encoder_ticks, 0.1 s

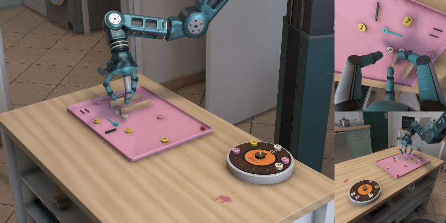R joints -1 33 68 41 -105 90, 544 76 80, 0 0 -100, 19 -98 0, 42, tips 0 -29 152, 25 14 152, -25 15 152. Torso joints 726. Base. Camera 684 1746 860, -15 -88 -45, -98 18 -2
2040,2424,2825,2517,849,3070,42,0,-29,152,25,14,152,-25,15,152,726,0,0,2048

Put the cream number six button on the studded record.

2040,2424,2832,2518,843,3075,42,0,-29,152,25,14,152,-25,15,152,699,0,0,2048
